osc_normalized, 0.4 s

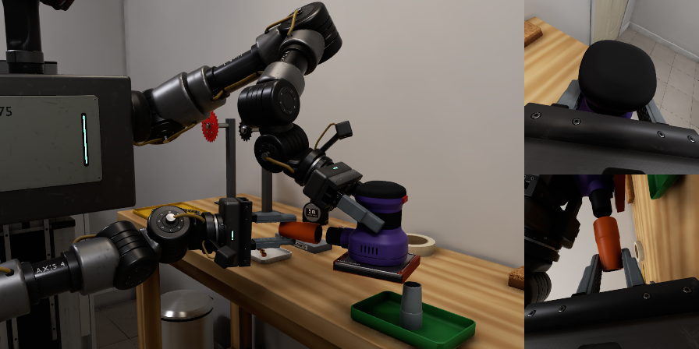R 450 322 960, 34 94 -4, 1 -5 -100, 30. L 604 387 1002, 81 33 -49, 37 -93 0, 65. Camera 1092 -221 1197, -79 60 -16, 60 80 0

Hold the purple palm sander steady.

[0.080, 0.042, 0.004, -0.001, 0.001, -0.007, 1.00, 0.000, 0.000, 0.000, 0.000, 0.000, 0.000, 0.01]
